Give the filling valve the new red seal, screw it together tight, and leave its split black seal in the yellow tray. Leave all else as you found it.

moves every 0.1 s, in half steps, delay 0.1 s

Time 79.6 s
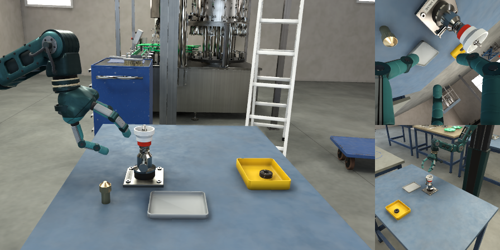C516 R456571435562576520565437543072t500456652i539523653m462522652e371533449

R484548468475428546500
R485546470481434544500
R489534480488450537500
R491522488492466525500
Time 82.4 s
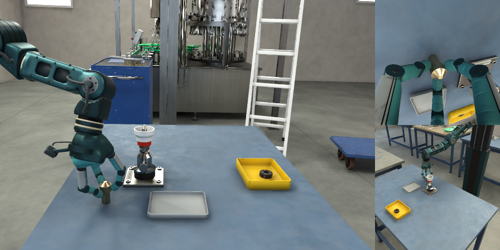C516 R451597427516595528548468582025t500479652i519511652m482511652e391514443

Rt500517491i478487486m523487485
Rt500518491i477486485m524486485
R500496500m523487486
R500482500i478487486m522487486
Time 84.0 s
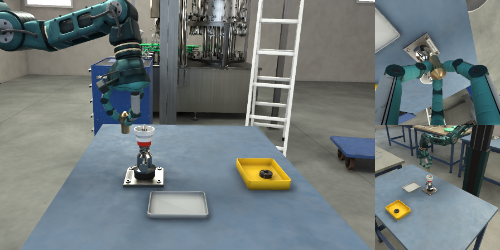C516 R464556448482595525435469570021t500481651i517510651m484509651e398507454

R543492574486422492500
R535498560490442494500
R525498540494462494500
R512500519498480496500
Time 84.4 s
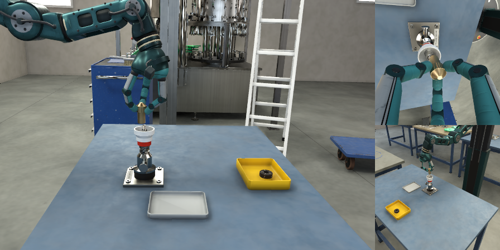C516 R471555460479597509410477537021t500481651i517510651m484509651e402502462

hold
R498498499
hold
R500500500
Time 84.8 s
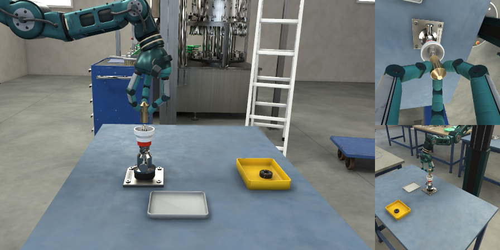C516 R472555461480598508409478534021t500481651i517510651m484509651e402502462

R500508500501500503500
R501516498500500504500
R501520498
R498522499
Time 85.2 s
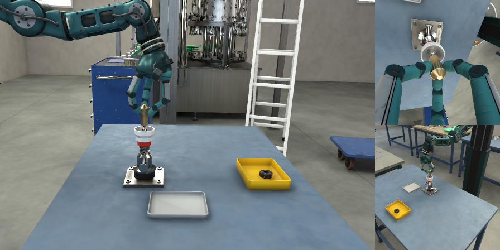C516 R472558461477597508409476534021t500481651i517510651m484509651e403500462

R500520500
R499520502
R499520502
R500520500500504500500
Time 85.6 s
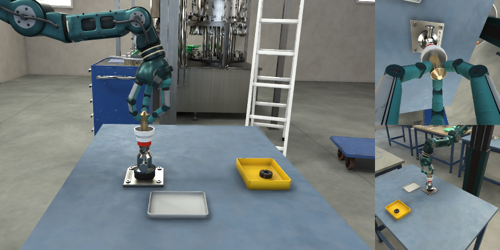C516 R472563461478597508409476534021t500481651i517510651m484509651e403501462

R498512499502530501500
R498502499504562500500
R497502498504590500500
R497502498504608500500
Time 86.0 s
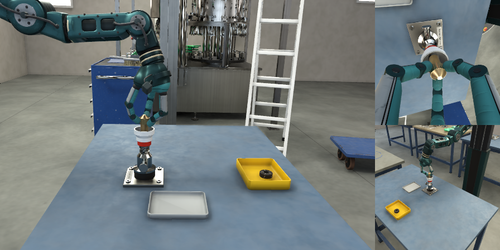C516 R472564461483597518429475566021t500481651i517510650m484509651e403499462

R494502499503616502500
R494502499504618500500
R495502501504618500500
R495502501504618500500
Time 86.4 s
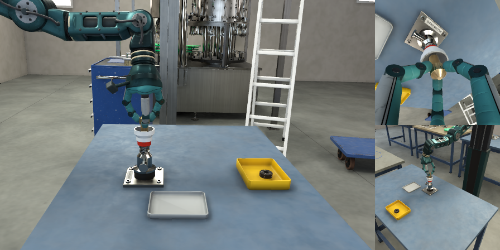C516 R471564460504596527503472596021t500481651i517510650m484510651e404497462

R495502504504618500500
R495502504504618500500
R497502505504616500500
R497502505504616500500
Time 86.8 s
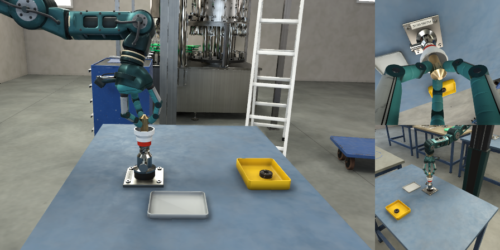C516 R471564460524596517575471560021t500481651i517510650m483510651e405496462

R499500506504616500500
R499500506504616500500
R501502505504616500500
R501502505504618498500
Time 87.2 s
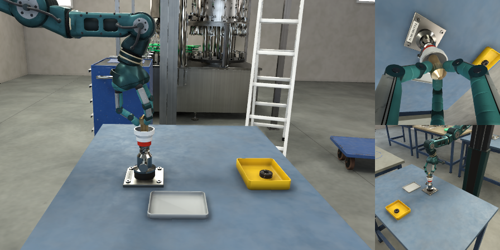C516 R471564461529596495594471483021t500481651i517510650m483510651e406494462

R502500504504618498500
R504500505504618498500
R505502503504618500500
R503500502504618498500
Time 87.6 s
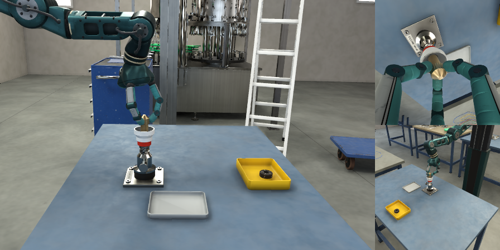C516 R471564461516596476549471417021t500481650i517510651m483510651e405495461

R504500500504616498500
R504500500503618499500
R505500499503618499500
R504500498501618498500
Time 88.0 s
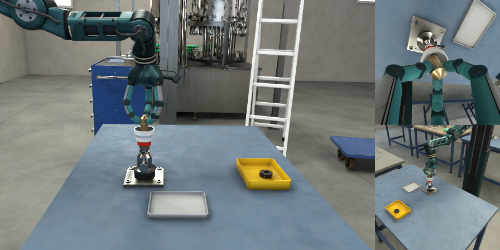C516 R472564461492596474470473409021t500481651i517510651m484509651e405497461

R502500497501618498500
R502502497501614498500
R502502497501600498500
R502500497499582497500
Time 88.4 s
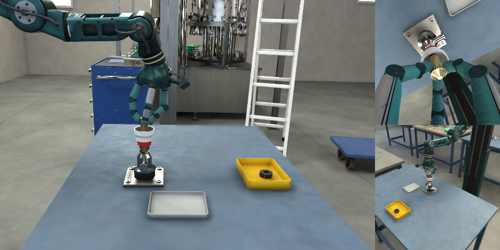C516 R472564461477597489413474458021t500481651i517510651m484509651e404498461

R501500498498548499500
hold
hold
R500500500498500499500
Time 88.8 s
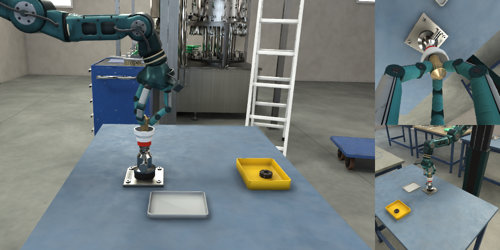C516 R472564461475597494406475478021t500481651i517510651m484509651e404499461

hold
hold
R500498500497496501500t500513494i483489490m517490491
R500496500497494501500t500504498i494496497m506497497
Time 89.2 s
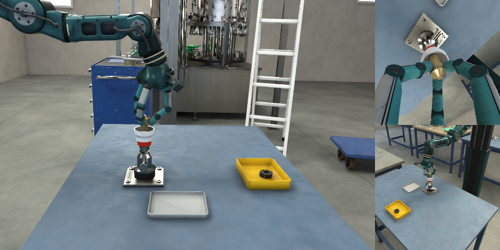C516 R472564461475597494406475477021t500481651i517510651m484509651e404499461

R500496500500490500500t500499500i501500500m499500500
R499496502498484499500t500499500
R497498501498460499500t500498500i501500500m499501500
R497498501497434501500t500498500i501501500m498501500
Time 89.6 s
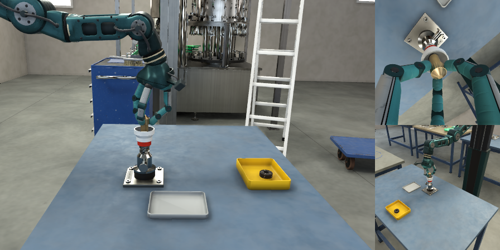C516 R472564461477597490411474463026t500478651i520511651m483510651e403499461

R497500501497410501500t500494500i504502500m494503500
R499500502497392501500t500490501i508505501m492505501
R497500501498384499500t500492501m492504501
R497498501498382499500
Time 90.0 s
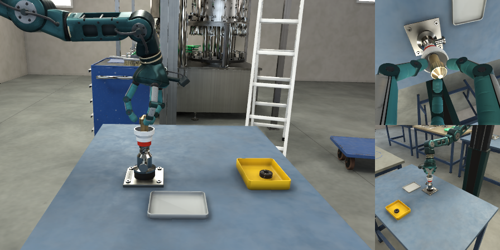C516 R471564461490596475459473413043t500469652i526515652m475514652e404498461

R496500500498382499500
R497498498497382501500m498501500
R497500498497382501500
R497500498497384501500
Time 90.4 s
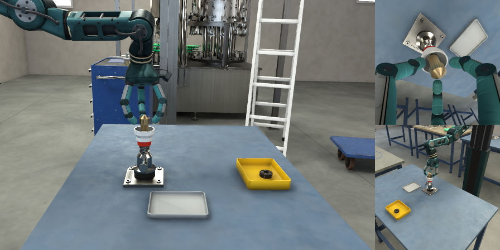C516 R471564461514596475539471413047t500468652i528516652m472516652e405496461

R497500498497384501500
R498498496497382501500
R498498496497382501500
R499500497497382501500
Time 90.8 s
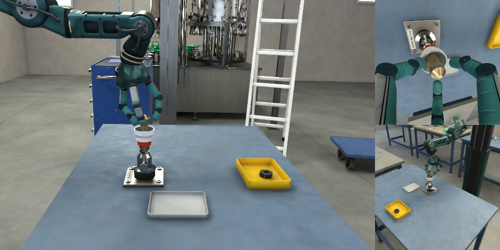C516 R471564461529595492592470473047t500468652i528516652m472516652e405495461

R501500498497382501500
R501500498497382501500
R501500498498382499500
R501500498498382499500
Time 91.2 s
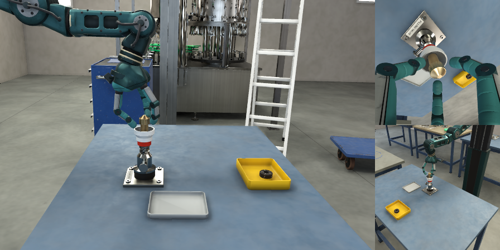C516 R471564461525595516580470552047t500468652i528516652m472516652e405495461

R501500498496382500500
R503498499496382500500
R503500502496384500500
R503500502496384500500
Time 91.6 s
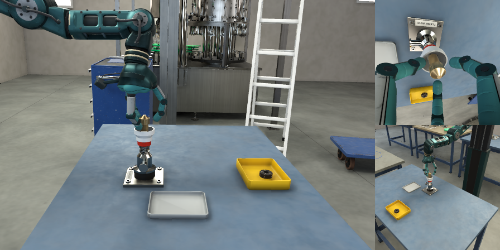C516 R471563460506596528513472595047t500468652i528516652m472516652e405497462

R503502502497382501500
R503500502498382499500
R503500502498382499500
R503500502497386498500
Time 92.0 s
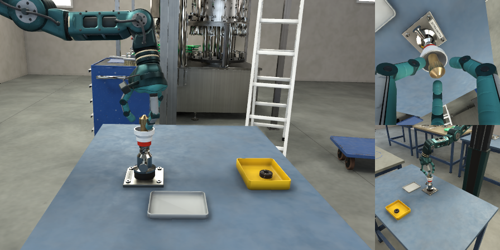C516 R471564461483596521436473572047t500468652i528516652m472516652e404498462

R503500502497400498500
R502500501498420499500
R500500500500454500500
R498500499500482500500
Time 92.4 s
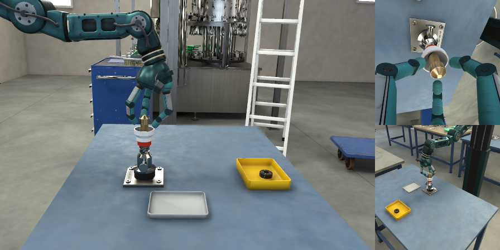C516 R472564461476597508407474525047t500468652i528516652m472516652e404499462

R498500499
hold
R500500500500502500500t500502500i498499500m501499500
R500500500500504500500t500508500i493496500m506496500
R500500500499506502500t500511500i490494500m509495500
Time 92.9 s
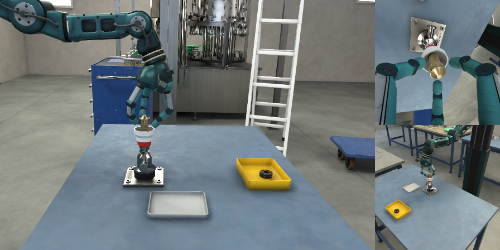C516 R472564461476597507406475524045t500469652i527516652m473516652e403499462

R500500500499506502500t500511500i490494500m510495500
R500500500500506500500t500505500i495497500m504498500
R500500500500508500500t500499500i497498500m504498500
R498502499500514500500t500509497i489494495m509495496
